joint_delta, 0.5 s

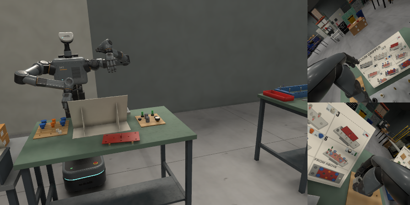R joints 74 47 -88 120 40 -89 115, 532 -38 150, 1 0 -100, 94 -34 1, 15, tips 16 30 123, 25 60 124, 6 62 124, -14 42 57. L joints 18 92 15 133 86 -88 48, 475 299 426, 0 0 -100, -100 0 0, 96, tips 17 13 122, 29 -106 123, 6 -107 125, -18 -107 121. Torso joints 705. Base. Camera 2308 20 692, -90 32 -29, 34 94 -4

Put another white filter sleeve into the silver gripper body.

R547372477441488587389485t501512497i500494498m500494498r500500500 L499499501500499500500500
